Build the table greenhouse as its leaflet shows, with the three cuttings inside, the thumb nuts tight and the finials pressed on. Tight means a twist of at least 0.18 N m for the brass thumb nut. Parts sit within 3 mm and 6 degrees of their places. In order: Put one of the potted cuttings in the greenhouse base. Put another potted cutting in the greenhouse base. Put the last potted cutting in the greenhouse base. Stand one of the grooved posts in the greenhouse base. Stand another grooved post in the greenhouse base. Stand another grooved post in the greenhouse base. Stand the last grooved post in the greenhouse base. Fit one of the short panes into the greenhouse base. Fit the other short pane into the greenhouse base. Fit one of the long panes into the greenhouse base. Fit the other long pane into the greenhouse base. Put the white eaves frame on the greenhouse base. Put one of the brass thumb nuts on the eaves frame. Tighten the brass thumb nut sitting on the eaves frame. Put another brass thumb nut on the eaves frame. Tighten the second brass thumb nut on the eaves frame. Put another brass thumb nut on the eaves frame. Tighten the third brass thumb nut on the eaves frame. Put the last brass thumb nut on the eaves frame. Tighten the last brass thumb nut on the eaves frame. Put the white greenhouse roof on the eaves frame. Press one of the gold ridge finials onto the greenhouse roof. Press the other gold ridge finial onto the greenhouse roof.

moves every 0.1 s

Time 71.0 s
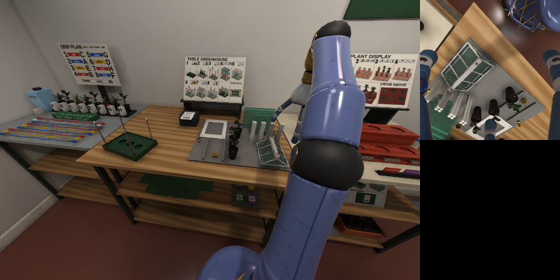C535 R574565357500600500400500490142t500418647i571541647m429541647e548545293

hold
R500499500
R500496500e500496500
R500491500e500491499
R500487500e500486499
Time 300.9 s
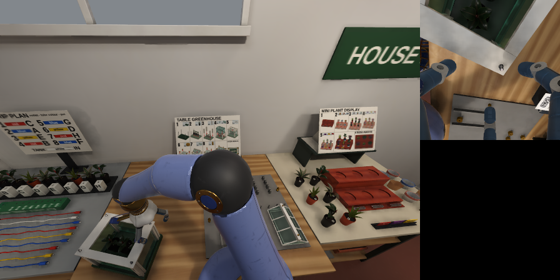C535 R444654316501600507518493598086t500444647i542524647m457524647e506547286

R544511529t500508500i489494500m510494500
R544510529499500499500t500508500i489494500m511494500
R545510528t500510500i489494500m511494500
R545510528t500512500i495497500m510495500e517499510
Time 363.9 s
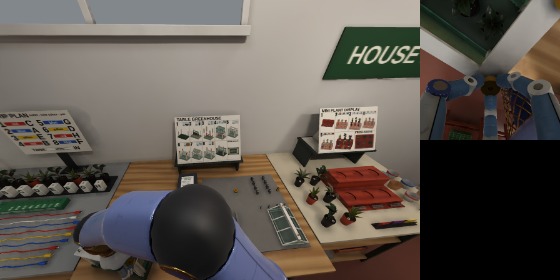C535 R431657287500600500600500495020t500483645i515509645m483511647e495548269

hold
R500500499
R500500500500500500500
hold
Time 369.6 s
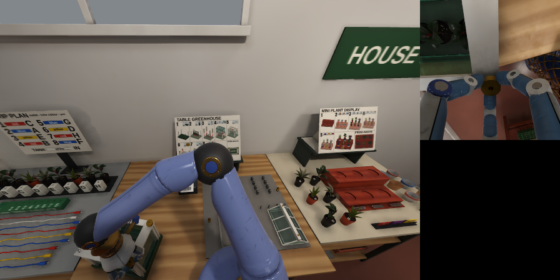C535 R431658286500600499567499426020t500482646i518507647m485509646e502559307

R500499499500554500500m512493494
R500499499500555500500i484497493
R500499499500555500500
R500499499500554500500
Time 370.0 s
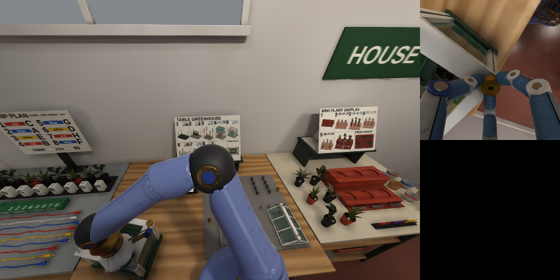C535 R431658286500600500491500400020t500482646i517508647m484509646e501554299

R500499498500554500500
R500499498500555500500
R499499498500555500500
R499499499500554501500
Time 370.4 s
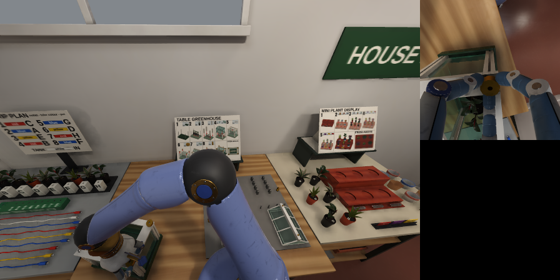C535 R431658286500600500421500439020t500482646i517507646m484508646e500551291

R499499499500554501500
R499499499500555500500
R499499499500555500500
R499499499500555500500
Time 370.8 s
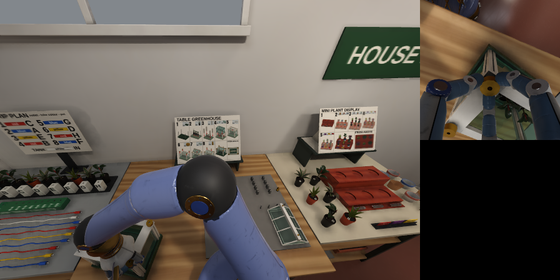C535 R431658286500600500401500516020t500482646i516508646m483508646e499549285

R500499499499554500500
R499499499500554501500t500510496i486497494m514495493
R499499499500554501500
R500499499500555500500
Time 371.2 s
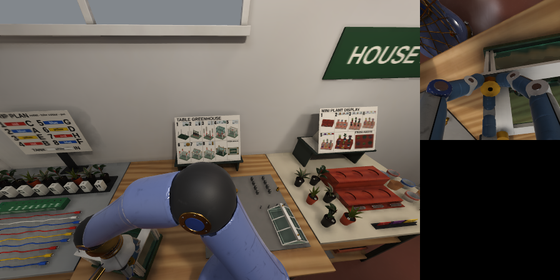C535 R431658286500600500444500583020t500483646i516509646m483509647e498548280

R500499500500555500500
R500499500500555500500
R500499500500554501500
R500499500500554500500
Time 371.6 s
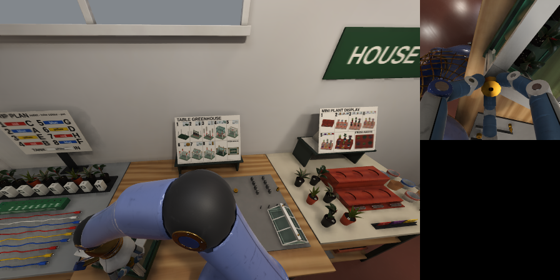C535 R431658286500600500523500597020t500483646i516509647m483509646e497548276

R501499500500555500500
R501500500500555500500m515493493
R501500500500555500500
R501499500500555500500
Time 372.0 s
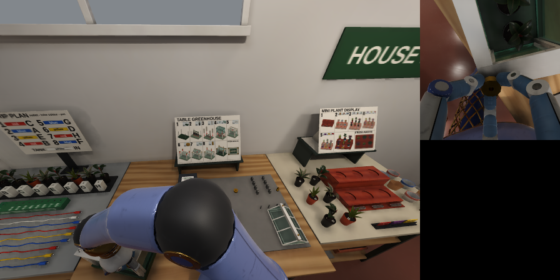C535 R431658286500600500587500549020t500483646i517509647m484510646e496548272

R501499500500554500500
R502500499500550500500
R502500499500532500500
R502499499500512500500
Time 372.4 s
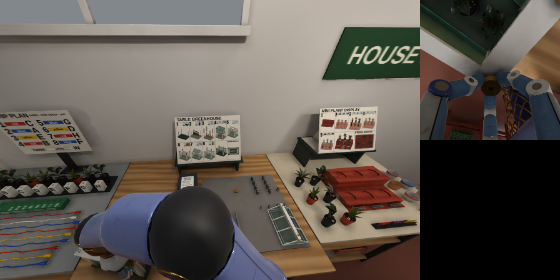C535 R431658286500600500600500494020t500483646i517508647m484509646e495548268

hold
hold
R501499500500500500500
hold
hold
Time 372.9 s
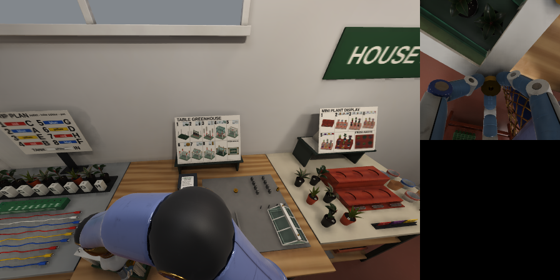C535 R431658286499600500600501491020t500483646i517508647m484509646e495548268

hold
R500500500500500500500t500508496i484497493
hold
R501499500
hold
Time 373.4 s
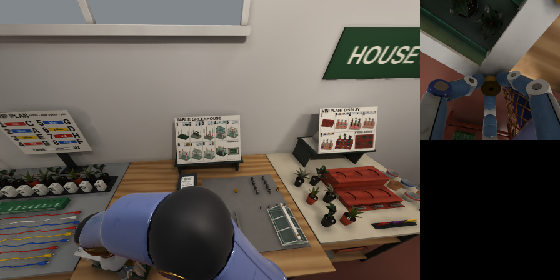C535 R431658286500600500600500491020t500483646i517509647m484509646e495548268

Ri486496494
R501499499500498500500t500504498i493499497m507497497
R501499499500495500500t500500499i500501500m500501500
R501500499500494499500t500499500i501501500m499501500
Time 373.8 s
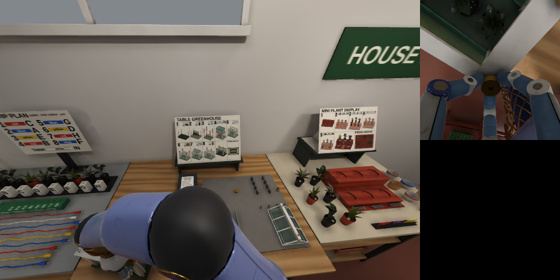C535 R431658286500600500600500496023t500481646i518509647m483509647e495548268

R501500499500494499500t500499500i501501500m499501500
R501500499500482500500t500498500i501501500m498501500
R501499499500462500500t500497500i502502500m497502500
R501499500500449500500t500497500i503502500
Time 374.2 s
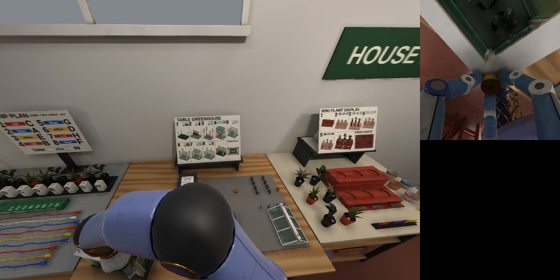C535 R431658286500600500594500535028t500479646i520511647m481511647e495548270

R500500500500446500500t500498500
R500500500500446500500
R500500500500445500500t500499500i500500499
R500500500500445500500
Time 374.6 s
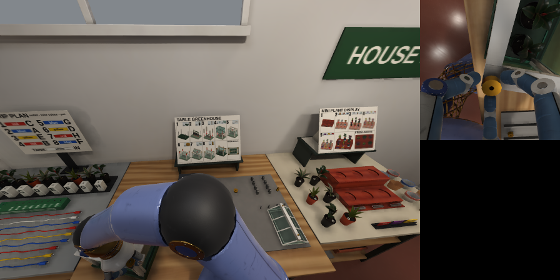C535 R431658286500600500538500592031t500477646i521512647m480512647e496548274

R500500500500446500500
R500499500500446500500
R500499501500445500500
R501500501500445500500
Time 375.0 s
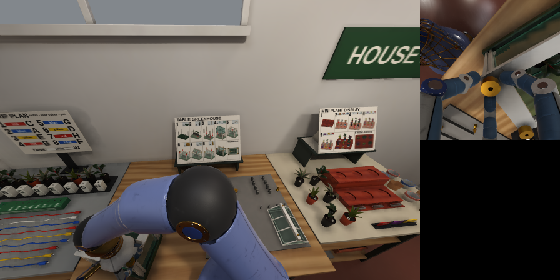C535 R431658286500600500458500591031t500476646i521512646m480512647e498548278

R501500500500446499500
R500500499500446499500
R500500500500445500500
R500500500500445500500
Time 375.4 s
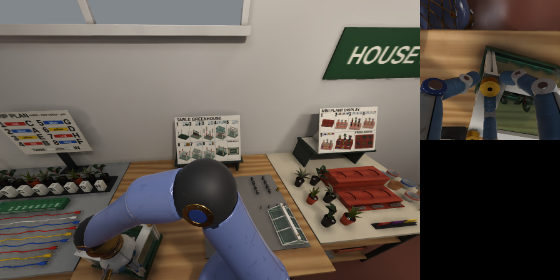C535 R432658286500600500405500532031t500476646i521512646m480512647e499549282

R500500500500446500500
R500500500500446500500
R500499500500445500500
R500499500500445499500
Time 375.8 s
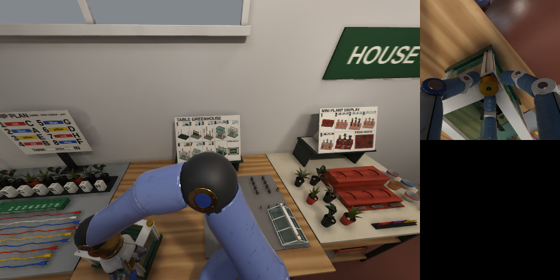C535 R431658286499600500408499461031t500476646i521512646m480512647e500550287

R500500500500446499500
R500500500500446500500
R500500500500446500500
R500500500500445500500
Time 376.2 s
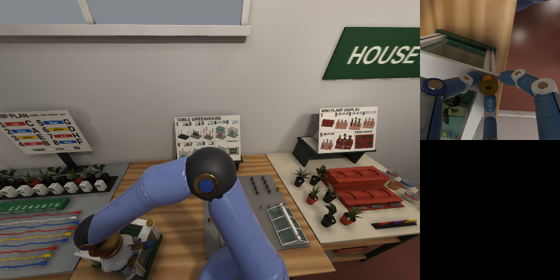C535 R431658286500600500465500406031t500476646i521512646m480512647e500552294

R500500500500445500500
R501500500500446500500
R501500500501446500500
R500500500500446500500e502512521
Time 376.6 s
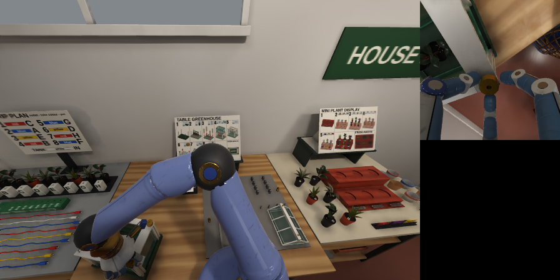C535 R432658286500600500554500416031t500476646i521512646m480512647e501556301

R500500500500446500500
R500500500500445500500
R500500500500445500500
R500500500500446500500
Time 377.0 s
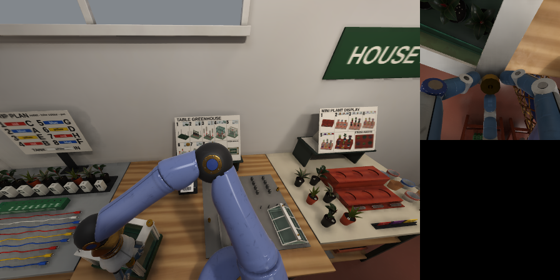C535 R432658286500600500598500482031t500476646i521512646m480512647e502562310

R500500500500446500500
R500500500500460500500
R500500500500482500500
hold
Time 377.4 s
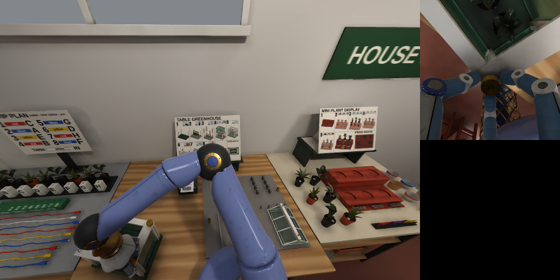C535 R431658286500600500596500528031t500476646i521512646m480512647e502567316

hold
hold
R500499500500502500500t500505500i496498500m504497500
R500499500500504500500
R500500500500506500500m504497500
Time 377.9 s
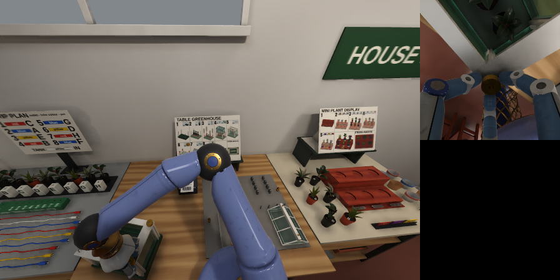C535 R431658286500600500597500525026t500480646i519511646m482510647e502566316

R500500500500509500500t500505500m505498500
R501500500500526500500t500501500i500501500m505498500
R501500500500544500500i499500500m502499500
R501500500500553500500t500504498i493497498m505497497
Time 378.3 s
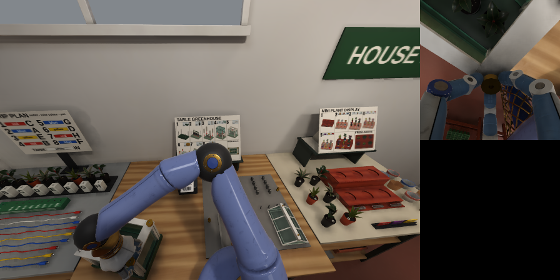C535 R431658286500600500599500488023t500481647i519511647m485509647e502563312

R500500501500555500500t500509496i488494495m508494495
R501500501500555500500t500512494i486493493m511493493
R501499500500554500500t500511495i488493494m511494494
R501499500500554500500
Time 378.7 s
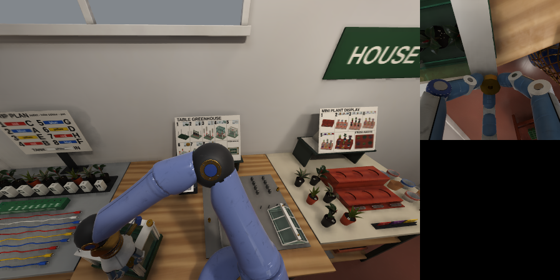C535 R431658286500600500559500419020t500481646i517510646m485507646e501557303

R501499500500555500500i490492494
R502499499500555500500
R502500499500555500500
R502499499500554500500
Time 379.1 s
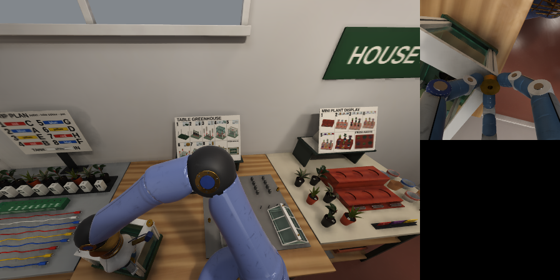C535 R431658286500600500490500400020t500481646i517510646m485507646e501553295

R502499499499554500500
R502500498499555500500i491492495m512496494
R502499498500555499500
R501499498500554499500
